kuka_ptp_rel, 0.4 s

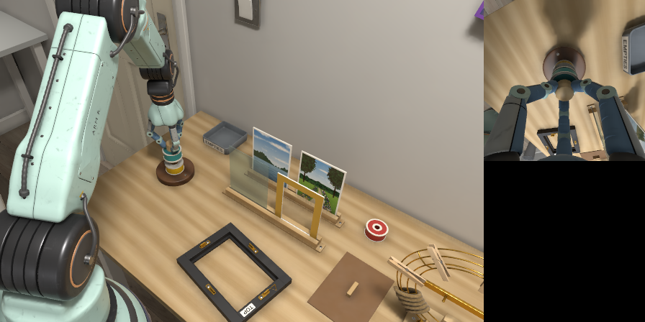R joints -46 41 94 -9 41 89, 359 392 117, 0 0 -100, 80 -59 1, 24, tips 0 -20 146, 17 10 146, -17 9 146. Torso joints 286. Base. Camera 12 -429 841, 43 60 -67, 81 -59 -1

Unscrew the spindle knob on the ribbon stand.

PTP_REL {A1 -0.03, A2 0.13, A3 -0.27, A4 -0.05, A5 0.43, A6 -47.32}
GRIP(8.8)
SET_thumb({thumb_x 0.0, thumb_y 1.3, thumb_z -0.7})
SET_middle({middle_x 1.1, middle_y -0.4, middle_z -1.0})
